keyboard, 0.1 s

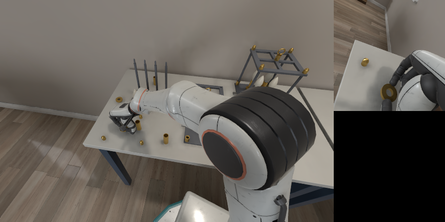R -218 647 434, -6 100 -3, -84 -3 54, 19, tips 24 37 154, 24 94 156, 9 62 93, -14 58 83, -30 58 75. Base. Head 27 49. Camera 1487, 0 76 65, 100 0 0

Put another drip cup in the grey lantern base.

> d12 r19 w2 e4 j1 x15
